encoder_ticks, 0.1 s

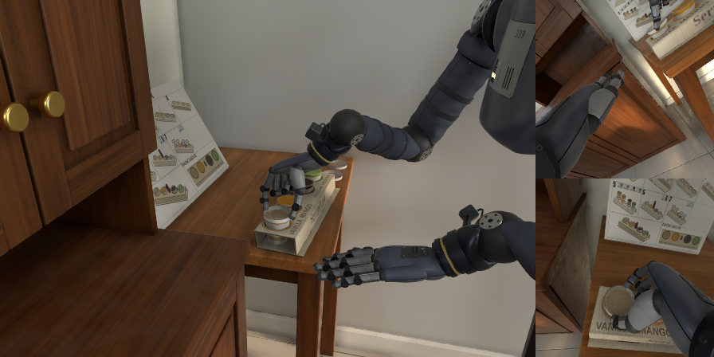R joints 23 12 -49 108 -7 -86 84, 513 -3 876, 17 35 -92, 90 -43 0, 35, tips 15 12 124, 14 80 125, 6 45 63, -10 43 56, -22 42 51. L joints -22 56 -43 137 -35 -56 77, 320 199 828, 31 -3 -95, -95 11 -31, 31, tips 55 -104 74, 27 -144 97, 4 -155 100, -18 -145 97, -40 -123 85. Torso joints 739. Base. Camera 393 803 1302, 16 -90 -40, -99 -17 -1
2310,2181,1493,3280,1973,1073,2999,35,15,12,124,14,80,125,6,45,63,-10,43,56,-22,42,51,1798,2690,1564,3602,1645,1415,2926,31,55,-104,74,27,-144,97,4,-155,100,-18,-145,97,-40,-123,85,739,0,0,2048

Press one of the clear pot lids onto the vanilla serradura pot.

2310,2180,1493,3281,1974,1072,2999,20,16,36,120,17,55,121,7,44,63,-10,42,56,-22,42,51,1799,2690,1564,3602,1645,1415,2926,31,56,-104,75,27,-144,97,4,-156,100,-18,-146,97,-40,-122,86,739,0,0,2048
